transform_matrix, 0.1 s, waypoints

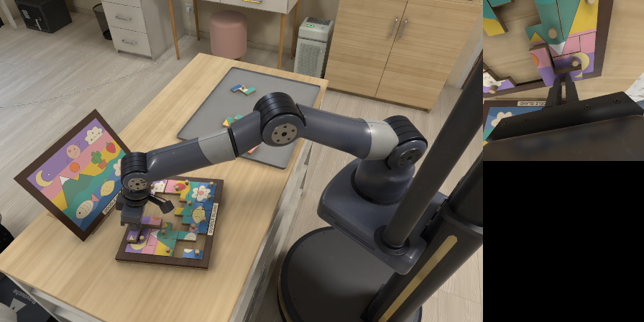R 468 594 859, 18 18 -97, -69 72 0, 10. Base. Camera -101 755 1645, 48 -49 -72, -72 -70 0
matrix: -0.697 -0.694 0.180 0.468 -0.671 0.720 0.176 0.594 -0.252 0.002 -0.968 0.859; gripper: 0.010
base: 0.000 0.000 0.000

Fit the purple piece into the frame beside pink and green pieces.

matrix: -0.697 -0.694 0.180 0.467 -0.671 0.720 0.176 0.594 -0.252 0.002 -0.968 0.856; gripper: 0.000
